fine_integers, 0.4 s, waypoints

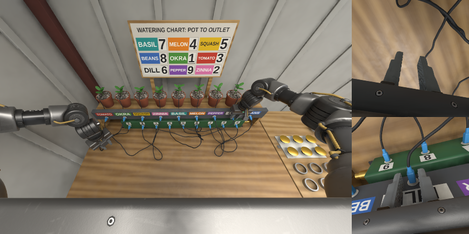R 614 -395 154, 16 0 -99, -1 100 0, 27. L 421 404 132, 6 8 -99, 77 -64 0, 27. Base. Head 0 52. Camera 126 0 780, 62 0 -79, 0 -100 0
61432,-39531,15444,-130,29767,41,2666,42131,40441,13182,-27981,-13192,-1439,2666,0,0,0,-10,9062

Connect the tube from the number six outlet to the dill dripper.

54430,-41524,17444,-1574,29837,134,2666,42029,40515,13224,-27970,-13189,-1535,2666,19,0,6,-15,9062
